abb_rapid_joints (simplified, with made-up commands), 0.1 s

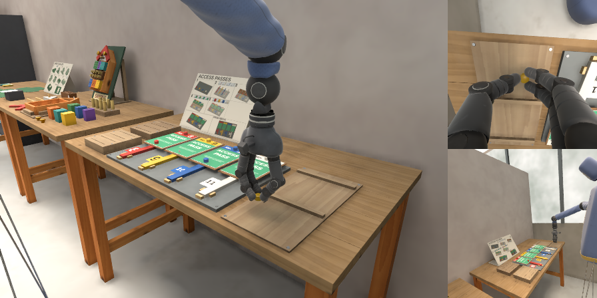R joints 100 72 -120 99 -69 -1 21, 648 -631 66, -1 -1 -100, -8 100 -1, 6, tips 0 -15 176, 15 13 178, -15 15 177. Torso joints 794. Base. Camera 111 -1090 444, 63 70 -35, 74 -67 -1
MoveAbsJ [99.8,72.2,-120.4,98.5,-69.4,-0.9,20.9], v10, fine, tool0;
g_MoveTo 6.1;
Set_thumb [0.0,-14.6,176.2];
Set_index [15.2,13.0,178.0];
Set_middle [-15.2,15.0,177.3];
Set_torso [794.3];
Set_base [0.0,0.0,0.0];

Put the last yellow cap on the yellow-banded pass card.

MoveAbsJ [100.5,69.5,-120.7,102.2,-69.4,-1.1,26.9], v300, fine, tool0;
g_MoveTo 0.0;
Set_thumb [0.0,-7.4,174.1];
Set_index [15.2,7.8,176.2];
Set_middle [-15.2,10.2,175.4];
Set_torso [787.9];
